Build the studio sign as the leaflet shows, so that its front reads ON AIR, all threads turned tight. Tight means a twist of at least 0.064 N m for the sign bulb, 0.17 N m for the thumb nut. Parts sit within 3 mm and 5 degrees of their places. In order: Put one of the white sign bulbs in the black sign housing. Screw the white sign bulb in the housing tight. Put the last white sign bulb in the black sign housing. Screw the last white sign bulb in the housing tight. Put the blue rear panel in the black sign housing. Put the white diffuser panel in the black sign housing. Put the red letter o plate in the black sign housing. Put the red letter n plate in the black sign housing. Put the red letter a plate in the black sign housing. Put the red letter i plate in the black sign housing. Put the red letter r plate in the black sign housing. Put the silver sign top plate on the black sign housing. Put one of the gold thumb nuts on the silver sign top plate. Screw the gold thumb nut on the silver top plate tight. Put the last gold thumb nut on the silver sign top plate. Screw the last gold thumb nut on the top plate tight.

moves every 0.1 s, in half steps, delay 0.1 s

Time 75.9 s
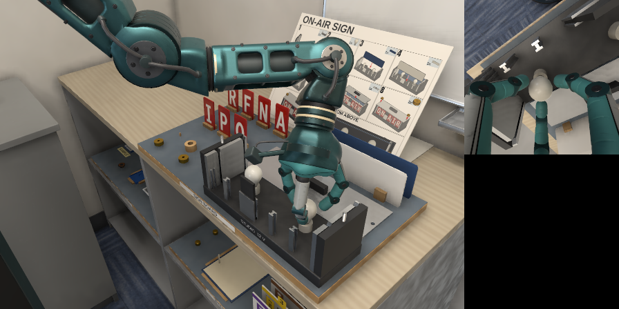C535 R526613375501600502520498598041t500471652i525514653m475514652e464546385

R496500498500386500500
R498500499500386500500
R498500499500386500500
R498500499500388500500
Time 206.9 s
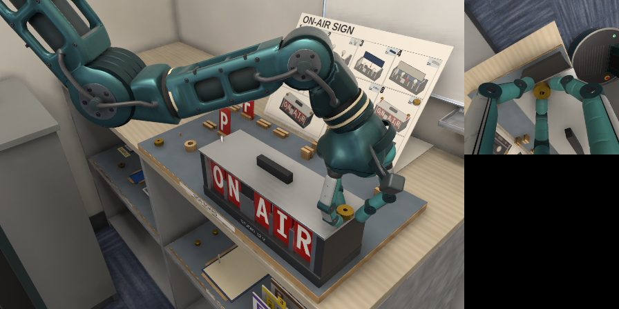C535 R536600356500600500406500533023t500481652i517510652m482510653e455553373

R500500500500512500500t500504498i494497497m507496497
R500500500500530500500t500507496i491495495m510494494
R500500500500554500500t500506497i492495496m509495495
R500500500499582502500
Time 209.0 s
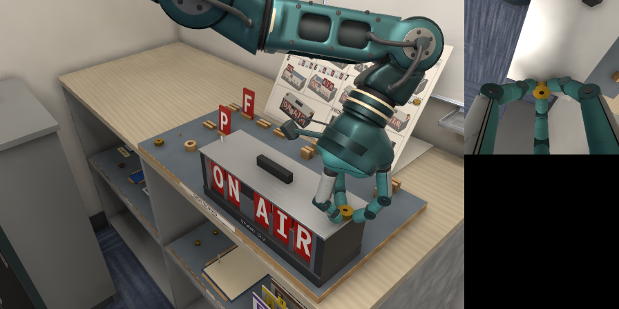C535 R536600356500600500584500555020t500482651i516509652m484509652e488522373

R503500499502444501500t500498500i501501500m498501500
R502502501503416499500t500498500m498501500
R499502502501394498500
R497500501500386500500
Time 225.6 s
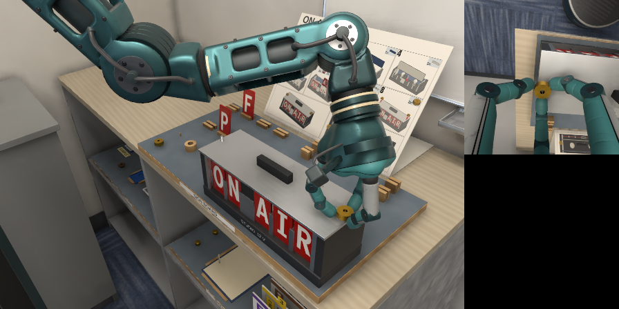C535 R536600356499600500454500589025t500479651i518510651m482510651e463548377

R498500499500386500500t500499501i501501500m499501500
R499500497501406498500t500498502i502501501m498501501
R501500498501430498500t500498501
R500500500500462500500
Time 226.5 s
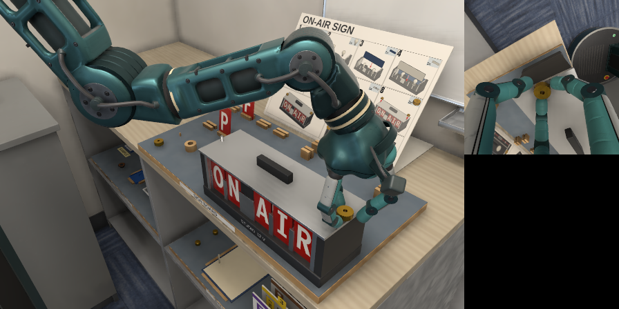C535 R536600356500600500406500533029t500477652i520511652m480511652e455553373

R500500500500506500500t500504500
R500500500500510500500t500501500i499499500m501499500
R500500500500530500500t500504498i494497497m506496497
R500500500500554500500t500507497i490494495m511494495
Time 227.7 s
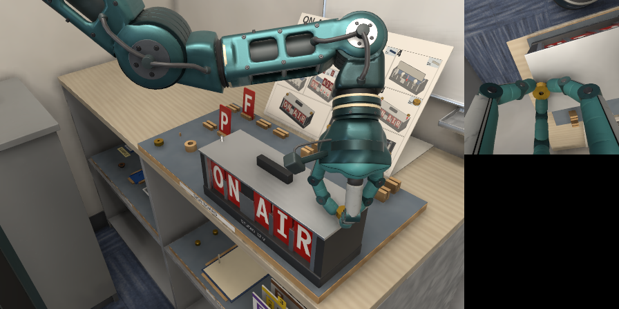C535 R536600357501600500534500594019t500483651i515509651m484509651e478535376

R503498499499594502500
R503498497500570500500
R502498496503540499500
hold
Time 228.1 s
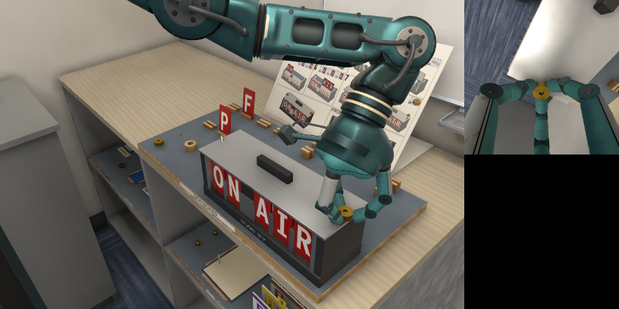C535 R536600357500600499582501557018t500483651i515509651m484509651e489520373

hold
R501498498500498500500t500507497i490494495m511494495
R503498499500492500500t500502499i496498498m504498498
R503498497503472499500t500499500i501500500m499500500
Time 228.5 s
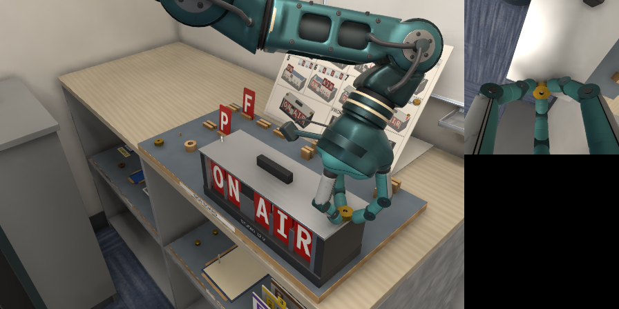C535 R536600357499600499583501555019t500483651i515509651m484509651e489520373

R503498497503446499500t500499500i501501500
R503500499501416498500t500499500i501501500m498501500
R499502502501394498500
R497502501500384500500t500499500
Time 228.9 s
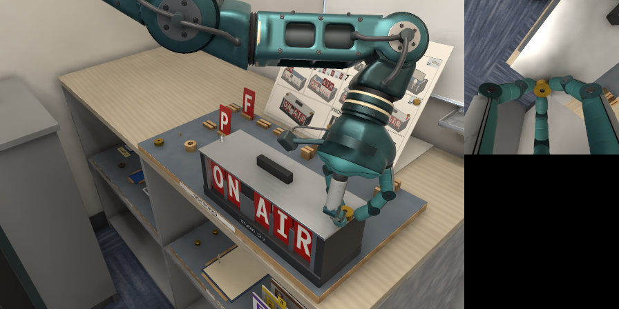C535 R537600356500600500557500582023t500481651i518510652m484510651e482531375

R497500501500382500500i499499499
R498500499500384500500
R498500499500384500500
R498500499501384498500t500499500i501500500m499501500
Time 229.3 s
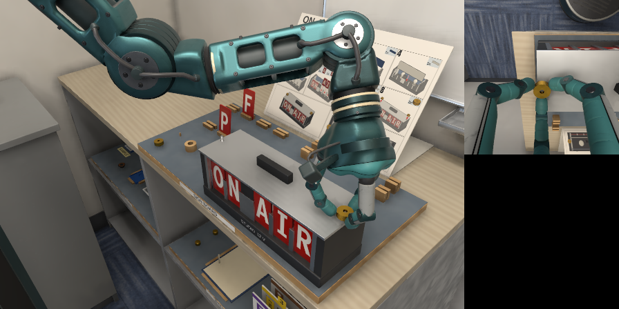C535 R536600356499600501464499593024t500480651i518510651m482510652e463548377

R498500499501388498500
R501500498499406497500
R501500498499430497500t500499501i502501501m499501501
R498500499500462500500t500498501
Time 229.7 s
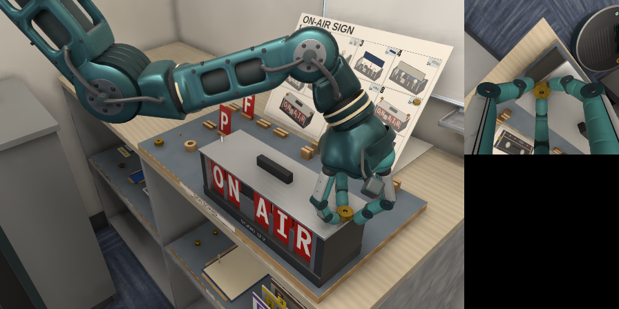C535 R536600356500600500410500543026t500479651i518511651m481511652e455553374

R500500500i502501501m499501501
R500500500500498500500
Rt500499500
hold
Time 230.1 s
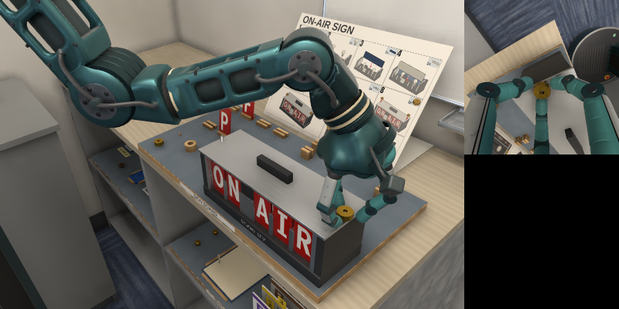C535 R536600356500600500406500533029t500477652i520512652m480512653e455553373

Rt500503500i498499500m503498500
Rt500505500i496498500m505497500
R500500500500502500500
R500500500500506500500t500501500m503499499
R500500500500510500500t500503498i495497497m507496496
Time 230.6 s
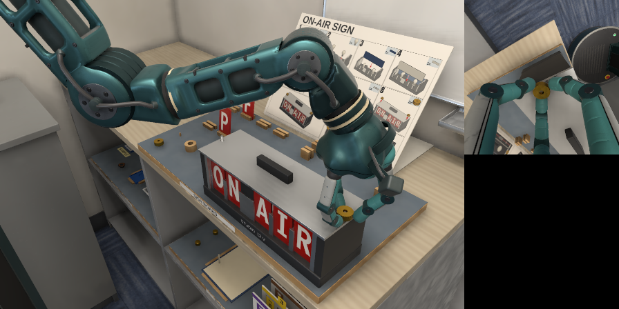C535 R536600356500600500406500535022t500481652i517510652m483510653e455553373

R500500500500530500500t500504498i494497497
R501500498499554502500t500503498i496498497m505497497
R503500499499580502500t500505498i494497497m508496496
R502500501500602500500t500507497i492495496m510494495
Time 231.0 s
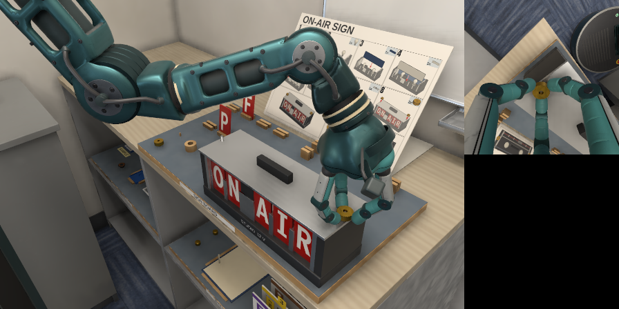C535 R536600356499600500426499567020t500482651i516509651m484509652e458551375

R502498501500612500500t500508497i490494496m512493494
R501498498500614500500t500509496i488493494m513492493
R503500499500614500500t500510495i487493493m515491492
R503500499499614502500
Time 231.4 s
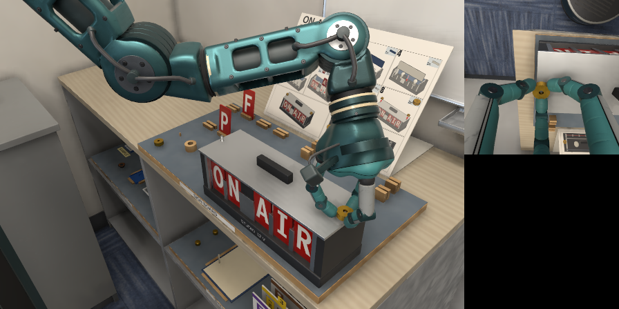C535 R536600357500600501501499600019t500482651i515509651m485509651e470543377

R501498498499614502500m514492492
R502498496499610502500
R502498496499594502500
R499498497500570500500
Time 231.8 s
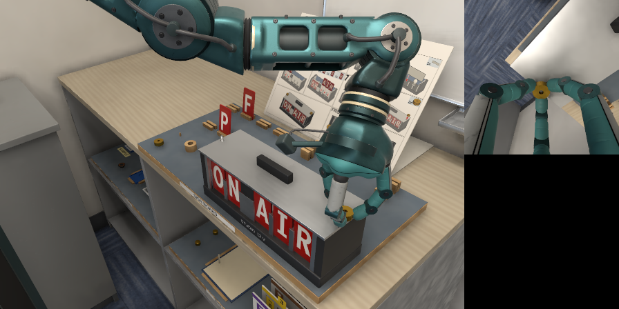C535 R536600357500600499571501570018t500482651i515509651m485508651e485527374

R499498497503540499500
hold
R499498497502502501500
hold
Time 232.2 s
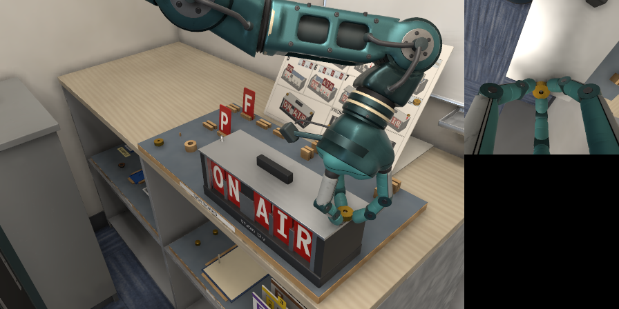C535 R536600357500600500582500557018t500482651i515509651m485509651e489521373

hold
R499498497500498500500t500508497i491494495m510494495
R499498497501492498500t500503499i497498499m503498499
R499498497503472499500t500499500i501500500m499500500
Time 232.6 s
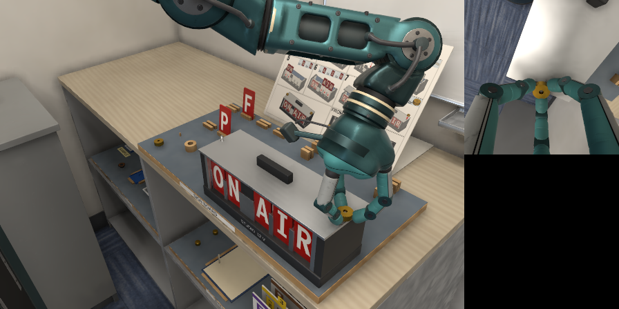C535 R536600357500600499581501559019t500482651i516509651m485509652e488522373

R501500498502446501500t500499500m499501500
R500500500500416500500t500498499i501500499m498501499
R500502500501396498500t500498500i500500499
R497502501500386500500
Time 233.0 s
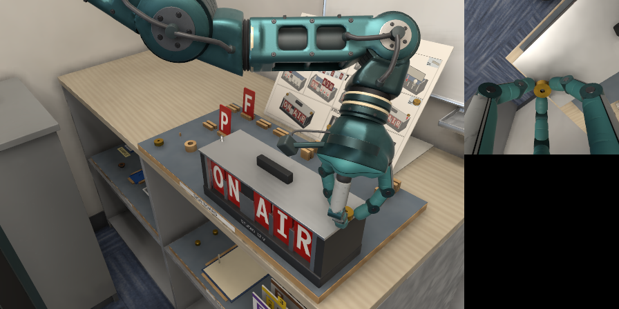C535 R537600356500600500536500593024t500480651i518511651m483510651e477536376

R497500501500384500500t500499500
R498500499500386500500
R498500499500386500500t500501500
R498500499500386500500t500499501i501500501m498501501
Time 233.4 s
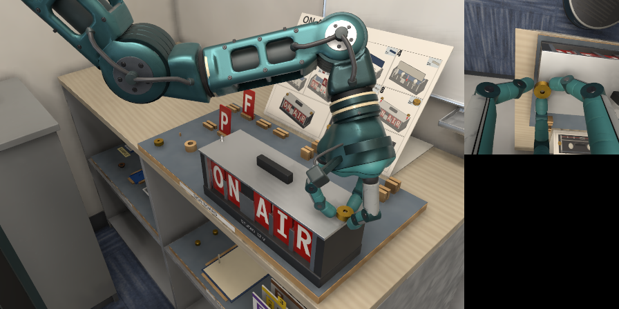C535 R536600356499600500453499588025t500479651i518511651m482510651e463548377

R498500499501390498500
R500500500501408498500
R501500498501430498500t500499500i501500500
R501500498500462500500t500499500m499501500
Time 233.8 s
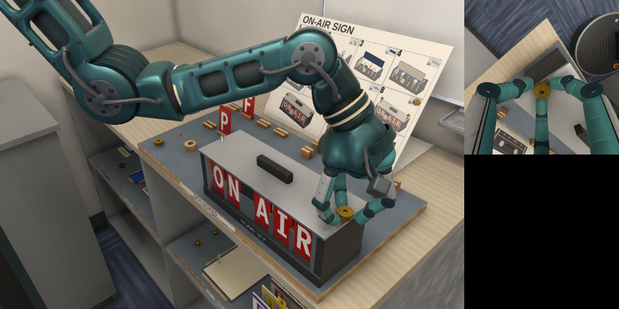C535 R536600356500600500408500539028t500478652i519511652m481511652e456552373

R500500500500486500500t500499500i501501500
R500500500500498500500
hold
Rt500502500i498499500m501499500
Rt500504500i496498500m503498500
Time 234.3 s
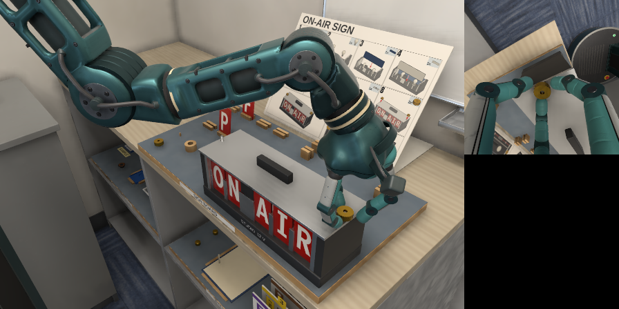C535 R536600356500600500406500533029t500477652i520511652m480511652e455553373

R500500500500502500500
R500500500500506500500t500503500i497498500m503498500
R500500500500510500500t500500499i499499499m502499499
R500500500500530500500t500504498i494496497m507496497
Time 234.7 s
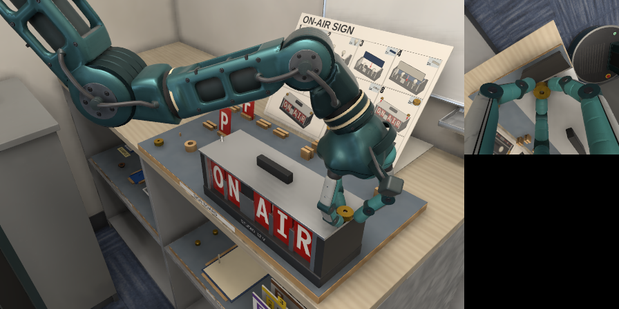C535 R536600356500600500407500537023t500481652i517510652m482510652e456552373

R500502500500554500500t500507496i490494494m511494494
R499502502499582502500t500504498i495497497m506497497
R500500500499604502500t500504499i494496497m507496497
R502500501500614500500t500506498i493496497m508495496
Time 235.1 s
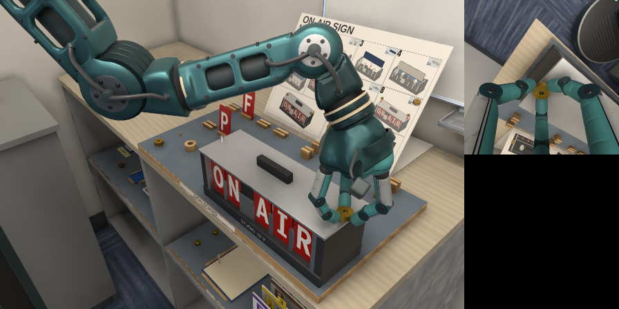C535 R536600356499600500442499581020t500482651i515509651m483510651e461550376

R502500501500616500500t500507497i491495495m510494495
R502500501500616500500t500508496i489494494m511493494
R502500501500616500500t500509496i487493493m513493493
R504500502499616502500t500509496i487492493m513492493
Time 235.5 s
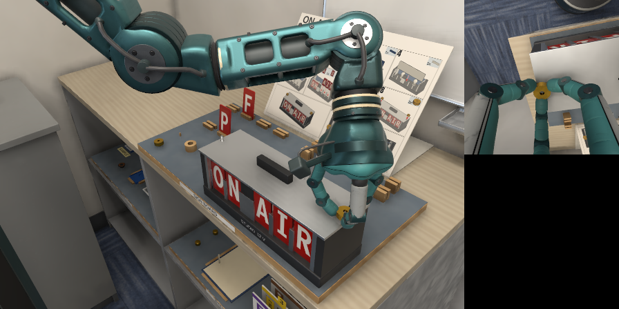C535 R536600356500600500524499597019t500483651i515509651m484509651e474539377

R504500500499612502500
R503498499500594500500
R503498499500570500500
R503498499502540501500
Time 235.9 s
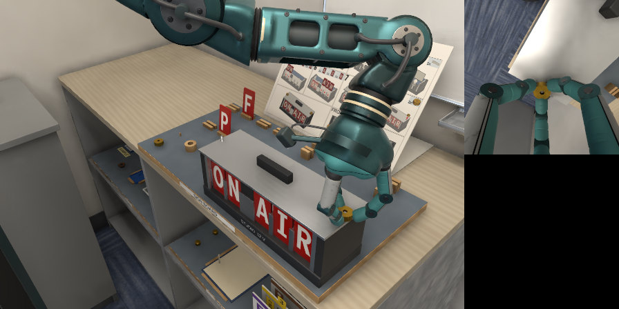C535 R536600356500600499577501563019t500483651i515509651m484509651e485526374

hold
hold
hold
R503500499501498498500t500507497i490494495m509495496
R503500499501492498500t500502499i496498499m503498499
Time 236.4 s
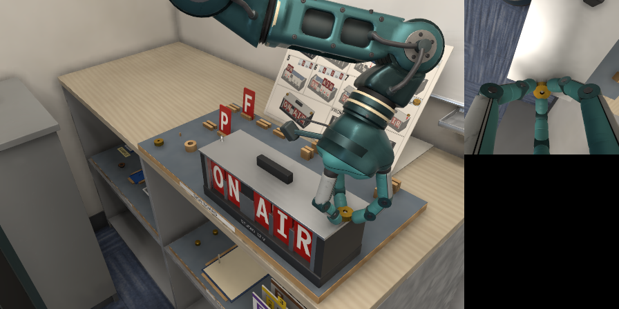C535 R536600356499600499584501554019t500483651i515509651m484509651e490518372

R503498499503470499500t500499500i501500500m499500500
R503500499503444499500t500499500
R502502501503416499500t500498500i501501499m498501500
R499502502501396498500
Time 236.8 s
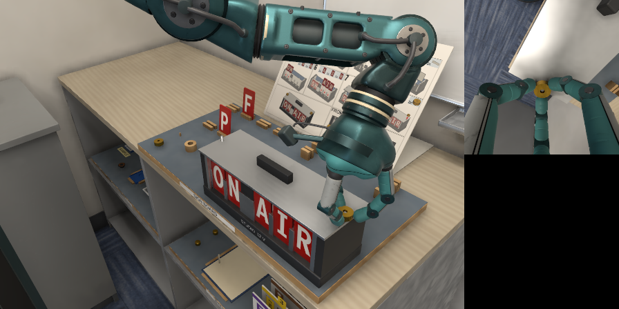C535 R536600356500600500564500576022t500481651i518510652m483510651e482531375

R498500499501386498500m499500500
R498500499500382500500
R498500499498382499500
R500500500500384500500
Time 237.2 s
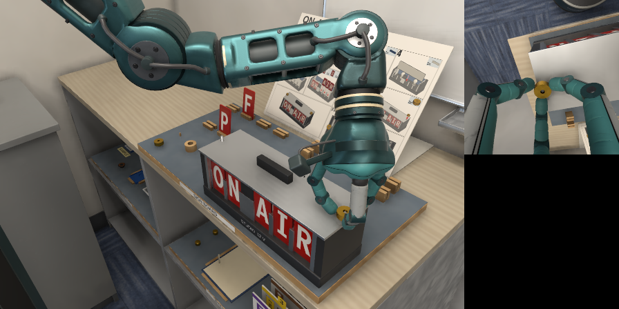C535 R536600356500600501496499600024t500480651i518510651m482510651e470543377

R500500500500384500500
R500500500501388498500
R498500499501406498500t500498501i501501501m499501501
R499498497501430498500
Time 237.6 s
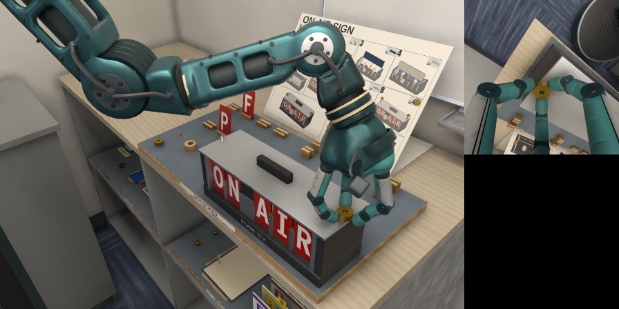C535 R536600356499600500422499562024t500480651i518510651m482510651e458551375

R501500498500462500500
R500500500500486500500t500499500i501501500m499501500
Rt500499500i501501500
Rt500498500m498501500
